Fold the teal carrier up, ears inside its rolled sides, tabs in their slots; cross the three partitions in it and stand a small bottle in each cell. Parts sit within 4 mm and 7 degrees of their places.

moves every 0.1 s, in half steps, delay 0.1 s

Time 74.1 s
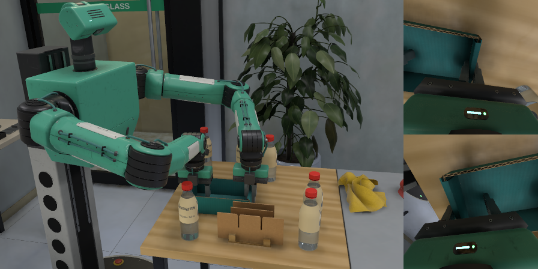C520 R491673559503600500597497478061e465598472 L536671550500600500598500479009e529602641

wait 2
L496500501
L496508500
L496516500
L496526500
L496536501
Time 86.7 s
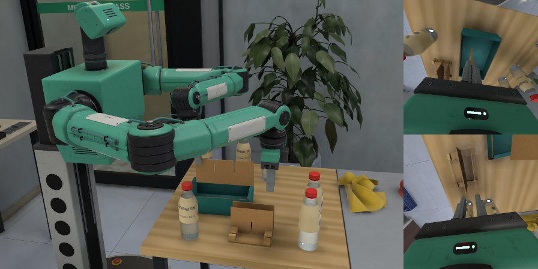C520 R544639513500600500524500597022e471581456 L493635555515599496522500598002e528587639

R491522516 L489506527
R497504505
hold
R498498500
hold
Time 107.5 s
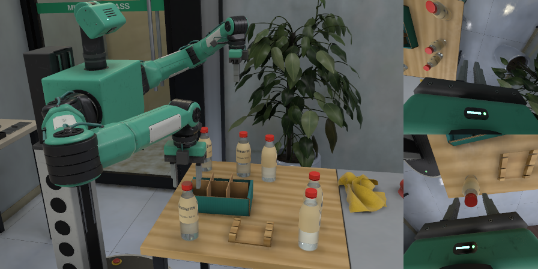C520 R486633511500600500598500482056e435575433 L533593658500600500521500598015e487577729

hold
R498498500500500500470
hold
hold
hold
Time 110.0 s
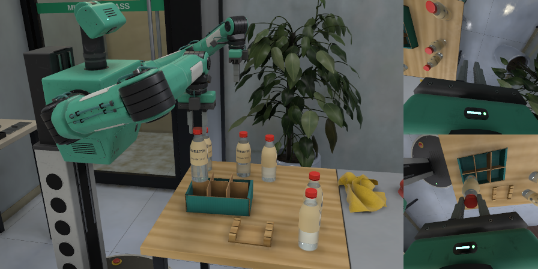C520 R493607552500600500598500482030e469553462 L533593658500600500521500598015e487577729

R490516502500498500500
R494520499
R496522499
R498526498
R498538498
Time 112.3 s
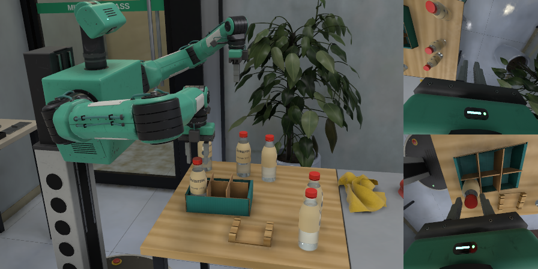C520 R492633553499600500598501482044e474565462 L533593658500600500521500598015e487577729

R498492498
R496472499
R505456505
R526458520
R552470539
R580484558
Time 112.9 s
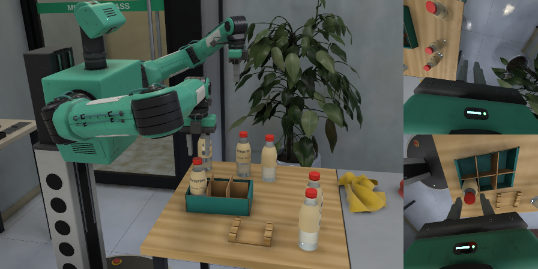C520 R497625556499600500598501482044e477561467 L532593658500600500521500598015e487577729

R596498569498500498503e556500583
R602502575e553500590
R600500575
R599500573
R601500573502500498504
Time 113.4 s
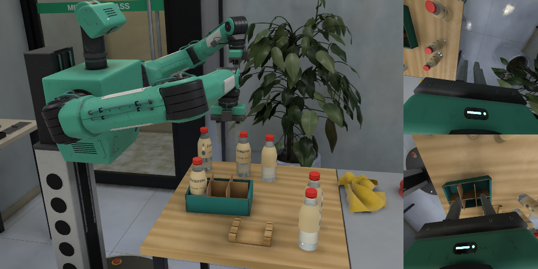C520 R524624576499600499598501482047e491563493 L533593658500600500521500598015e487577729

R604500574
R599500571
R588500565499500496500
R575500555499500496504
R559500544
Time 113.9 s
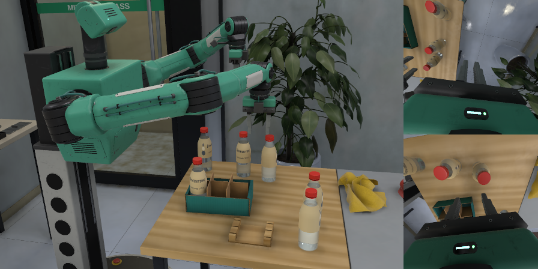C520 R550624595499600499598501482055e498567521 L533593658500600500521500598015e487577729

R540498529
R518498511
hold
hold
R498498498
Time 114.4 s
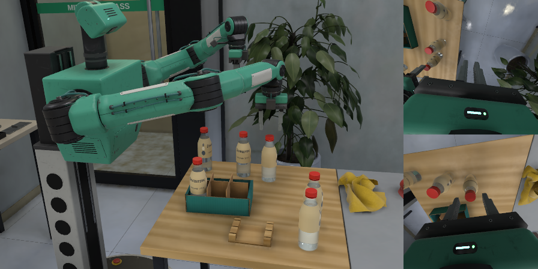C520 R558624601499600499598501482055e498569529 L533593658500600500521500598015e487577729

hold
hold
hold
hold
hold
R493510493502500498500
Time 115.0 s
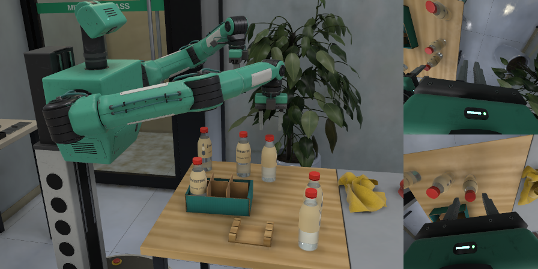C520 R558624601499600499598500482055e498569529 L533593658500600500521500598015e487577729

R490522490
R494528491
R495528497
R496526499
R498522498
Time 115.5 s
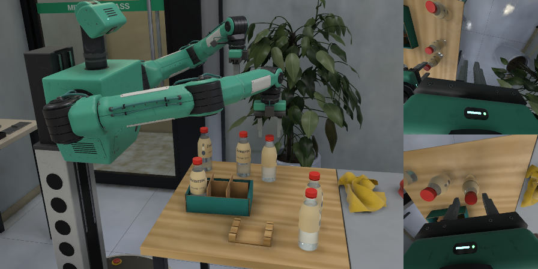C520 R557632600500600500598500482055e499572526 L533593658500600500521500598015e487577729

R497512496
hold
hold
R498498498500500500470
hold
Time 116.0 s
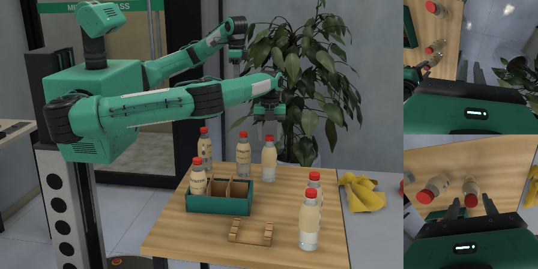C520 R557634600500600500598500482055e499573526 L533593658500600500521500598015e487577729

hold
hold
R496494499
R495476497500500500494
R493454493
R479442477
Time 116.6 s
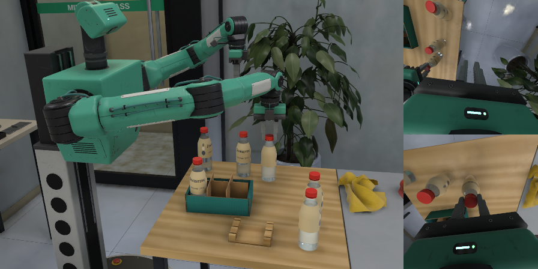C520 R557631599500600500598500482030e499571525 L533593658500600500521500598015e487577729

R466436458
R456436441
R449440436
R447444435
R447446435e474464428
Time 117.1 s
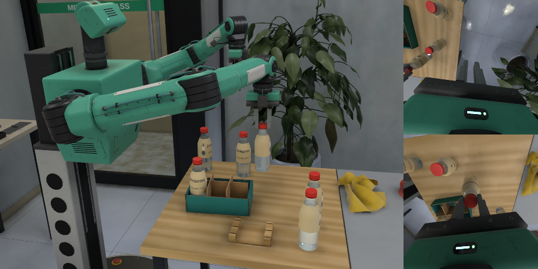C520 R546615586501600500598499482030e494561505 L533593658500600500521500598015e487577729

R445452433
R442460430500500502500
R446476431
R452490438
R462502452
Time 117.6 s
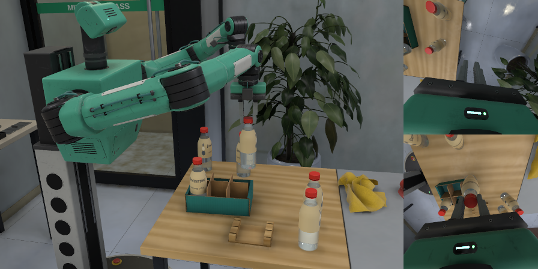C520 R532606568500600500598500483030e486555485 L533593658500600500521500598015e487577729

R474506468
R485504485
hold
hold
hold
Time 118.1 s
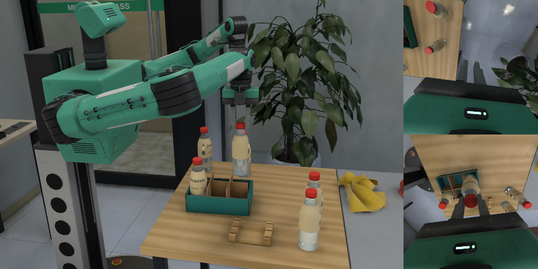C520 R528607562500600500598500482030e484556480 L533593658500600500521500598015e487577729

hold
R493502497
R493510495500500498500
R493518495
R495520497
R498524498
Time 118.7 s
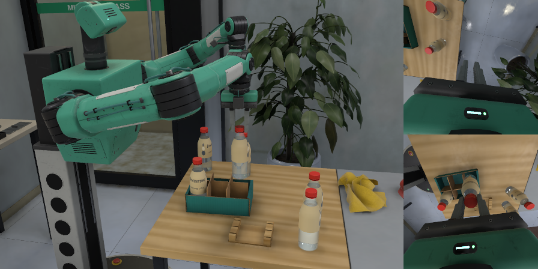C520 R527611561501600500598499482030e483557479 L533593658500600500521500598015e487577729

R498528498
R496538499
R496546499
R496550499e506522501
R496550499
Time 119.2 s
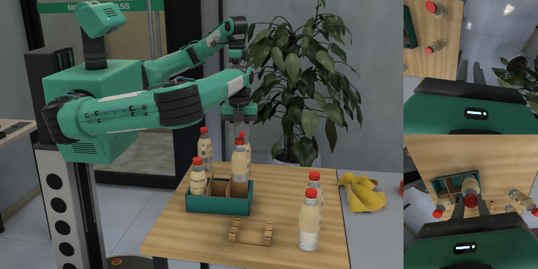C520 R527622562501600500598499482030e485563478 L533593658500600500521500598015e487577729

R498540498
R498532498
R498522498
R496514499
R496506499
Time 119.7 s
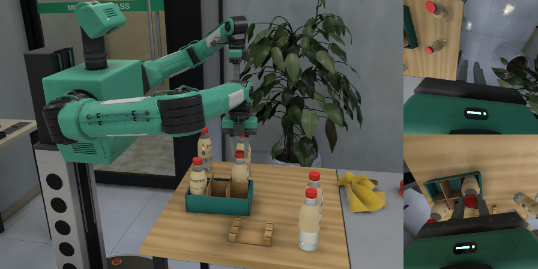C520 R527633561501600500598499482030e486568478 L533593658500600500521500598015e487577729

hold
hold
hold
R498496498
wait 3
R498498498500500500514
hold
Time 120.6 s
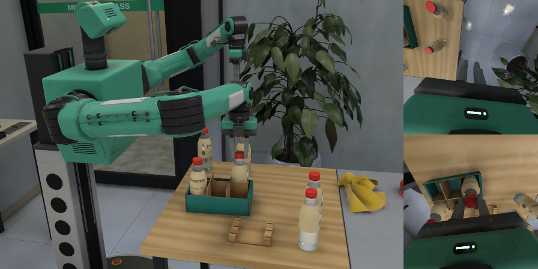C520 R527633561501600500598499482030e486568478 L533593658500600500521500598015e487577729

hold
hold
R498492498
R498472498
R500458512
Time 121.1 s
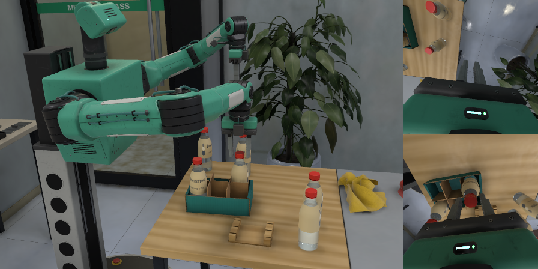C520 R527630561501600500598499482044e486567478 L533593658500600500521500598015e487577729

R504462544
R510474575500500500503
R515488601
R518496617
R517498621
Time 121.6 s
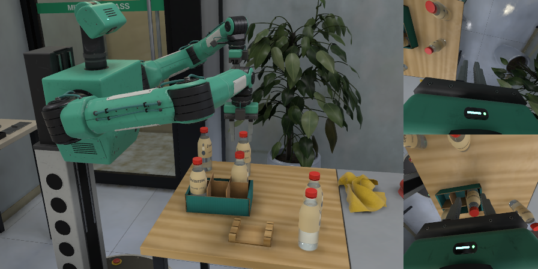C520 R531624584500600499598500482047e494565499 L533593658500600500521500598015e487577729

R515496613500500498505
R513496601e515500603
R512496583502500498503e508500588
R508496564
R504498544502500500500
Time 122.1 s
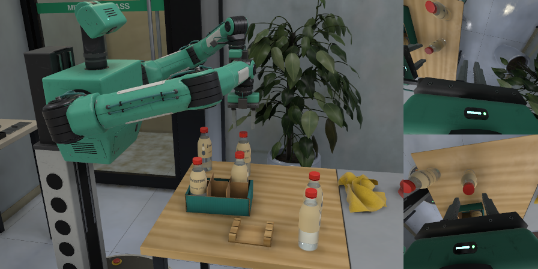C520 R534624609500600499598500482055e498565521 L533593658500600500521500598015e487577729

R502498520
hold
hold
hold
hold
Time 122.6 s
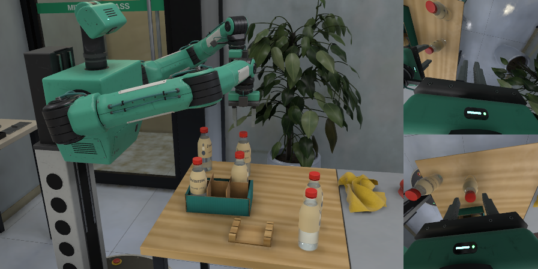C520 R535624613500600500598500482055e498566527 L533593658500600500521500598015e487577729

R494510491
R491522485
R492526487
R495526493
R496528499
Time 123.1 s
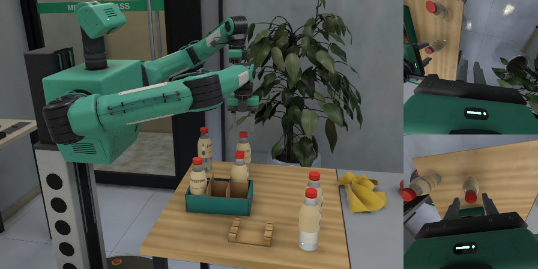C520 R534630611500600500598500482055e498568525 L533593658500600500521500598015e487577729

R498524498
R498512498
hold
hold
R498498498500500498471
hold
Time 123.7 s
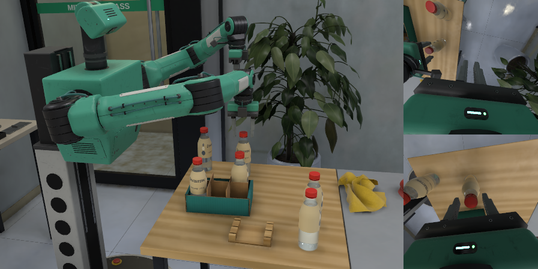C520 R534633611500600500598500482055e499570525 L533593658500600500521500598015e487577729

hold
hold
hold
R498498498500500500494
R495486497
R495466495
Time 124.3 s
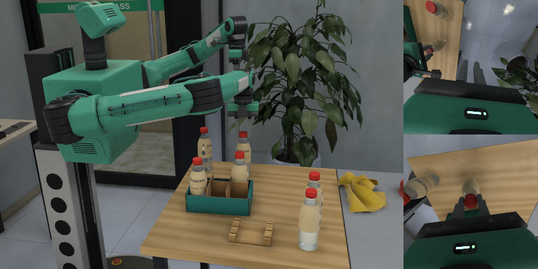C520 R534633611500600499598500482030e499570525 L533593658500600500521500598015e487577729

R490448481
R478438459
R468440437
R461446424
R459452420
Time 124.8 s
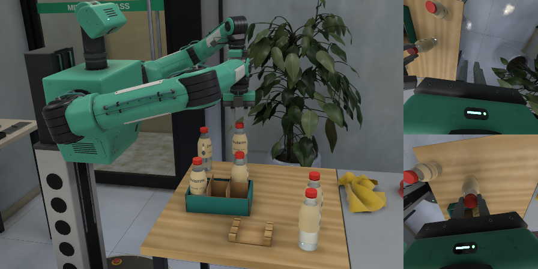C520 R528619598501600500598499482030e495561511 L533593658500600500521500598015e487577729

R459452420500502502500
R459452420
R459454420
R459462420
R460476426
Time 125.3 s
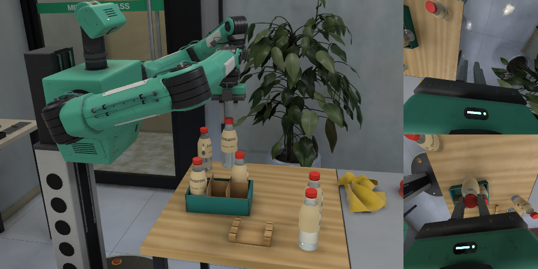C520 R517607576500600500598500482030e487555488 L533593658500600500521500598015e487577729

R466490437
R475498454e478500457
R485500472e487502474
R492500487e496504491
Re500502498
